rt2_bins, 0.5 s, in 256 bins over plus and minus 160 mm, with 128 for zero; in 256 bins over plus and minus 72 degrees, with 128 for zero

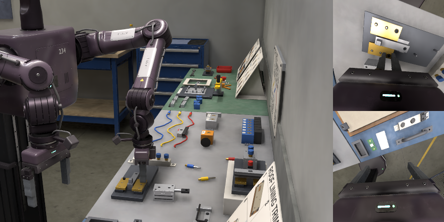R 384 -343 211, 0 0 -100, 0 -100 0, 110. L 407 83 49, 0 0 -100, -42 91 0, 15. Base. Camera 1018 -998 694, -41 86 -31, 90 43 -1

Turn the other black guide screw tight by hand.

0 128 128 128 128 128 128 0 128 128 128 128 128 197 220 128 128 128
